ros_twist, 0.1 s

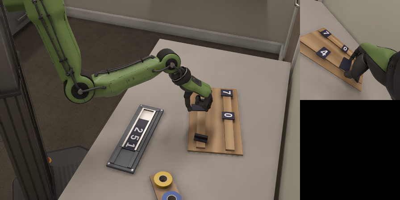R 517 -310 76, 0 -8 -100, 94 -34 2, 26, tips 15 18 124, 15 74 125, 6 45 66, -10 41 58. Base. Camera 95 -1191 946, 21 73 -65, 96 -28 -1

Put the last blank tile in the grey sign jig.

twist: {linear: {x: -0.234, y: -0.047, z: -0.001}, angular: {x: -0.18, y: -0.02, z: -0.03}}
gripper: {position: 0.011}
thumb: {thumb_x: 0.000, thumb_y: 0.000, thumb_z: 0.000}
index: {index_x: 0.000, index_y: 0.000, index_z: 0.000}
middle: {middle_x: 0.000, middle_y: 0.000, middle_z: 0.000}
ring: {ring_x: 0.000, ring_y: 0.000, ring_z: 0.000}
cmd_vel: {linear: {x: 0.000, y: 0.000}, angular: {z: 0.00}}
